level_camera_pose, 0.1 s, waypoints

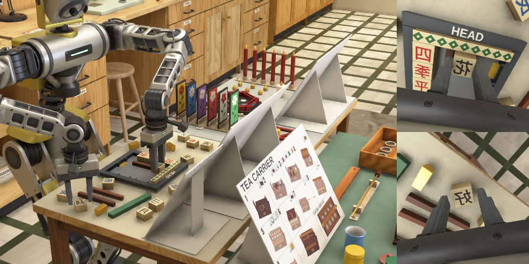R -329 843 1460, 0 100 0, -95 0 -32, 43. L -124 831 1652, 0 100 0, -48 0 -87, 31. Base. Camera 879, 0 40 92, 100 0 0
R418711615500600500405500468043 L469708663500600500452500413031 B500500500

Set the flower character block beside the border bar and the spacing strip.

R418713615500600500406500467043 L470711665500600500450500413024
